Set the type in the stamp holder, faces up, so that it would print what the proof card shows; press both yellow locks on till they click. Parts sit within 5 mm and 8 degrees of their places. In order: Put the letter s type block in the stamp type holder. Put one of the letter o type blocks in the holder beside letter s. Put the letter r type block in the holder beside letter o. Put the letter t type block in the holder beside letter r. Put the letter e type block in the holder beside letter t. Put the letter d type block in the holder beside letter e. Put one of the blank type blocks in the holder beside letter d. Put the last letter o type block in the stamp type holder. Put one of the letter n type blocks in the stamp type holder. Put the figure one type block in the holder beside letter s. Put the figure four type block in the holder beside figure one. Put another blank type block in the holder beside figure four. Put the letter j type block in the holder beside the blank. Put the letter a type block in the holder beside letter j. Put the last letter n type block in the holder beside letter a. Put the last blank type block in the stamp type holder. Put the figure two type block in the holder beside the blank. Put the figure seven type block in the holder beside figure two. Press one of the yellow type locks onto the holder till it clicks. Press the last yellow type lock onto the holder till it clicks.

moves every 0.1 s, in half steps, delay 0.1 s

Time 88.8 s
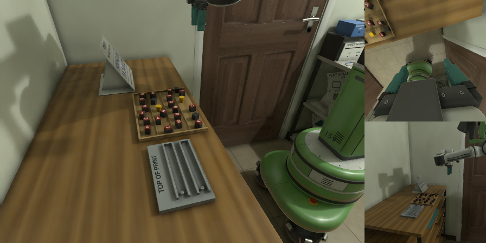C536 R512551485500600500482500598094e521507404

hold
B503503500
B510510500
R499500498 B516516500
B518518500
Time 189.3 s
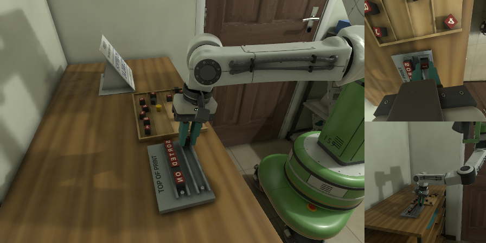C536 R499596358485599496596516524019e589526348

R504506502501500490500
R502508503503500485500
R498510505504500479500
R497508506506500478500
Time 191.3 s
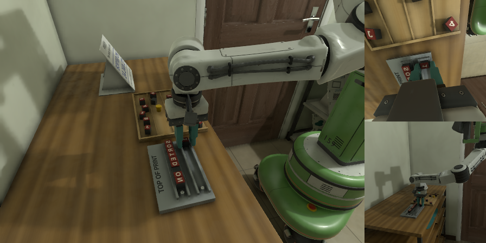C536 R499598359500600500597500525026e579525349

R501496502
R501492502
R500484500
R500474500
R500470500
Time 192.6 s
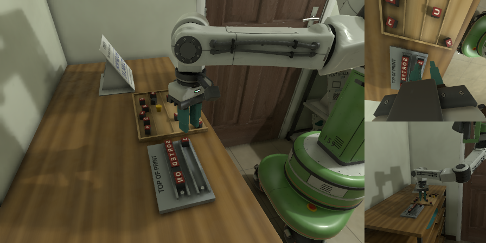C536 R501587365500600500572500569026e582525349

R518500540500404500500e514536517
R518500540500404500500e511536519
R518500540500404500500e511542524
R518504540502404499500e512550530
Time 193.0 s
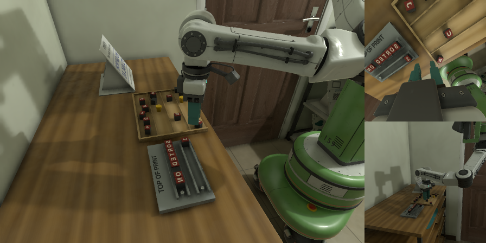C536 R505587373500600500510500600026e585533353

R517508539502404499500e509532520
R517512534500410500500e508522514
R514516529500422500500e506508506
R510514522500442500500e505506504
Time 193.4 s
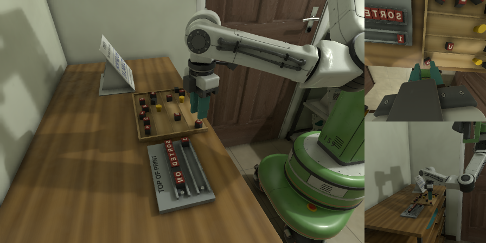C536 R509589381500600500443500582026e587541357

R507510512500462500500e504510507
R504506507502482499500
hold
R500500500500500500500
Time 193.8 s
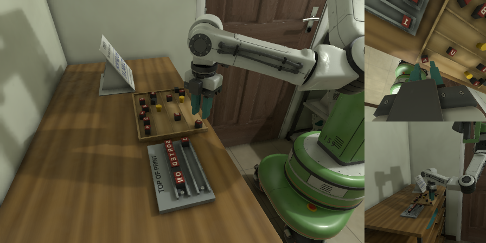C536 R510592385500600500421500561026e588543359

hold
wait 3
R501516502
R499532503
R500534500500502500500
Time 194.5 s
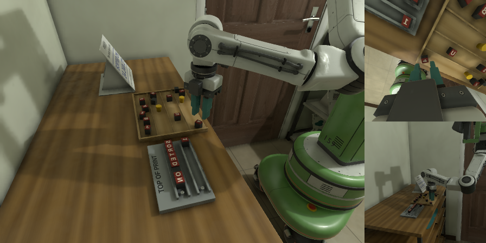C536 R510593385500600500421500561026e589543359

R499528498
R500516500
hold
hold
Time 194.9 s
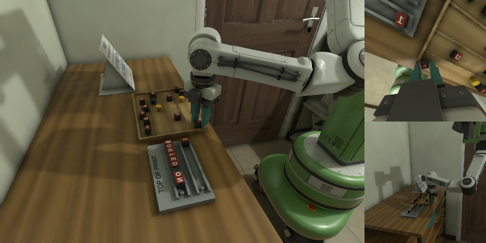C536 R510599385500600500421500562026e589546361

R501500502500500500474
hold
R500500500
hold
hold
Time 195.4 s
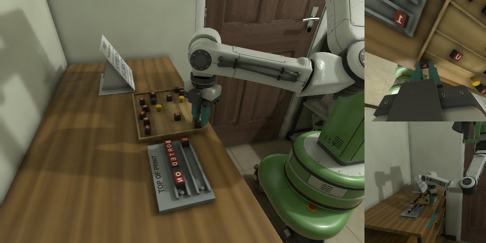C536 R510599385500600500421500562020e589546361

hold
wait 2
R500486500
R500472500
R500462500
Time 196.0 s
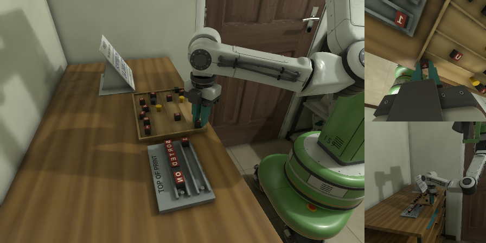C536 R510598385500600500421500562019e589545360

R500458500
R500460500e491478484
R499468498500502500500e490468478
R498476492500512500500e491458473
